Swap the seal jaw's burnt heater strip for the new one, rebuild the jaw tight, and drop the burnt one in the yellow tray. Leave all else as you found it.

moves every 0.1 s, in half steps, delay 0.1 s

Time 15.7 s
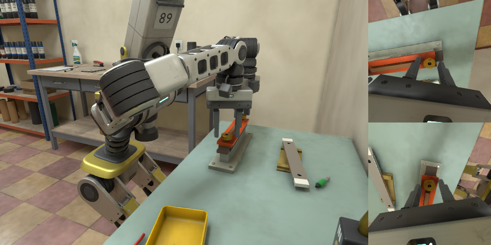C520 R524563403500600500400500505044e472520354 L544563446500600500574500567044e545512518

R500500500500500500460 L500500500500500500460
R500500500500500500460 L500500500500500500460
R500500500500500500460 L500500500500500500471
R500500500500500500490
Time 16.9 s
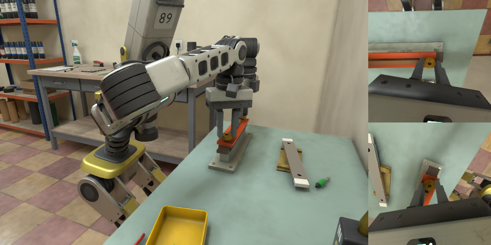C520 R524563403500600500402500479027e473521354 L544563446500600500558500582027e544511518

R500500500500388500500 L500500500500388498500
R500500500500388500500 L500500500500388500500e478470499
R500500500500386500500 L500500500500386500500
R500500500500386500500 L500500500500386500500e472468496
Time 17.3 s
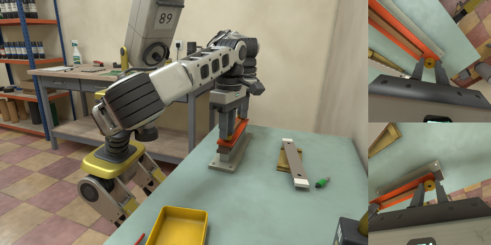C520 R524563403500600500447500415027e475525353 L544563446500600500482500598027e539505518

R500500500500386502500 L500500500500388500500
R500500500500386502500e504502501 L500500500500388500500
R500500500500386500500e498494502 L500500500500386500500
R500500500500388500500 L500500500500386500500e462468487
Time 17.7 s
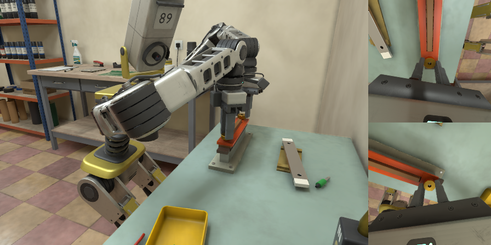C520 R524563403500600500528500404027e477528353 L544563446500600500415500553027e534498517

R500500500500388500500e498498500 L500500500500388500500
R500500500500386500500 L500500500500388500500e472478488
R500500500500386500500e500502500 L500500500502386500500e485488493
R500500500500386500500e498496500 L500500500502386500500e497498497
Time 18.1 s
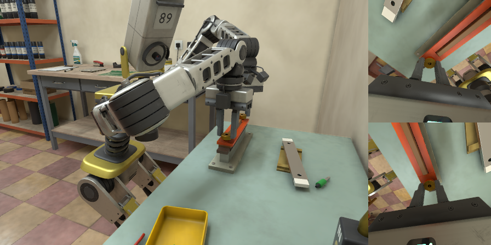C520 R524563403500600500590500456027e477527353 L544563446500600500404500473027e526492514

R500500500500386500500 L500500500500386500500e500500500
R500500500500386500500e500500500 L500500500500388500500e502500500
R500500500500388500500e498496500 L500500500500388500500e504502501
R500500500500388500500 L500500500500386500500e502502500
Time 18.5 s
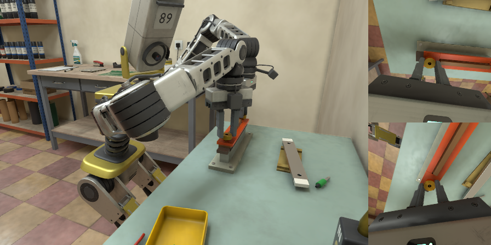C520 R524563403500600500593500537027e477527352 L544563446500600500456500410027e526492514

R500500500500386500500e500498500 L500500500500386500500e496498499
R500500500500386500500 L500500500500386500500e498498500
R500500500500386500500e502502500 L500500500500386500500e498500500
R500500500500388500500e498496502 L500500500500390500500e500502500
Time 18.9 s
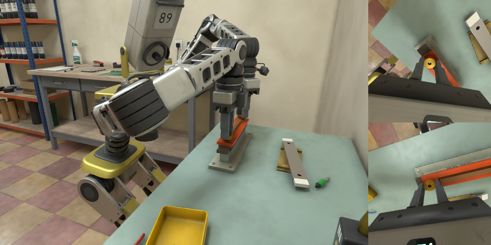C520 R524563403500600500545500589027e476527352 L544563446500600500527500404027e526492514

R500500500500398500500 L500500500500404500500
R500500500500412500500 L500500500500420500500
R500500500500438500500e504506499 L500500500500444500500
R500500500500462500510 L500500500500466500510
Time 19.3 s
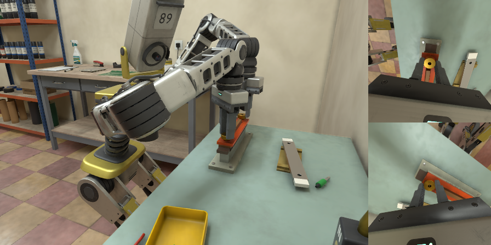C520 R524562403500600500470500595027e477529352 L544563446500600500585500448027e524491513

R500500500500482500500 L500500500500484500500
hold
hold
R500500500500508500500
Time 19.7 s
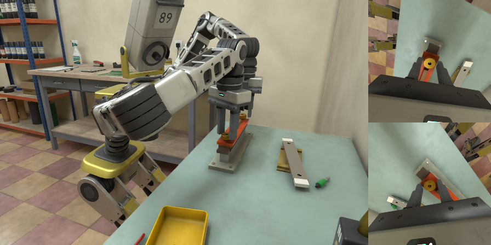C520 R524563403500600500447500585037e477529352 L544563446500600500595500469037e522489512

R500500500500546500500
R500500500500588500500 L500500500500508500500
R500500500500610500500e489480504 L500500500500546500500
R500500500500614500500 L500500500500588500500
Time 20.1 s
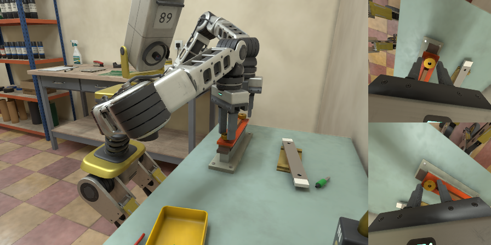C520 R524562403500600500477500597037e477528352 L544563446500600500594500466037e522489512

R500500500500614500500 L502500500500608500500
R500500500500614500500e491480504 L502500500500612500500
R500500500500612500500 L500500500500614500500
R500500500500612500500 L498500500500614500500
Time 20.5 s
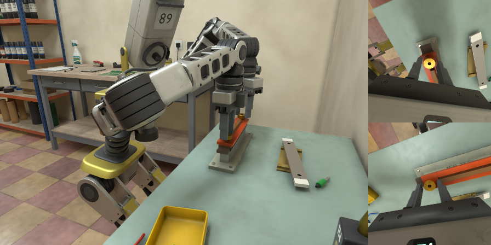C520 R524563403500600500557500582037e474524353 L545563446500600500549500413037e530495515

R500500500500614500500e488478506 L500502500500612500500
R500500500500614500500 L500502500500612500500
R500500500500614500500 L500500502500614500500
R500500500500612500500e488480506 L500500500500614500500e524526503
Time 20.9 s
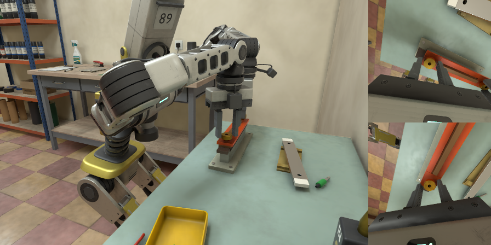C520 R524563403500600500599500513037e472519354 L545563446500600500468500405037e537502517

R500500500500612500500 L500500500500612500500
R500500502500614498500 L500500500500612500500
R500500500500614500500e488478510 L500502500500614500500
R500500500500612500500 L500500500500614500500
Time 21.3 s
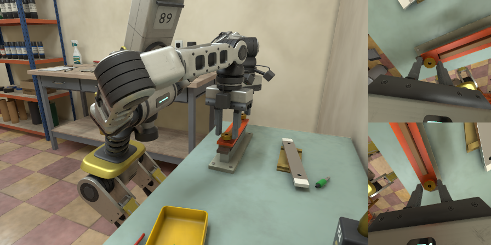C520 R524563403500600500576500435037e470515356 L544563446500600500408500460037e542508518

R500500500500612500500 L498500500500612500500e515522499
R500500500500614500500 L500500500500612500500
R500500500500614500500e487472513 L500500500500614500500
R500500500500614500500 L500502500500614500500
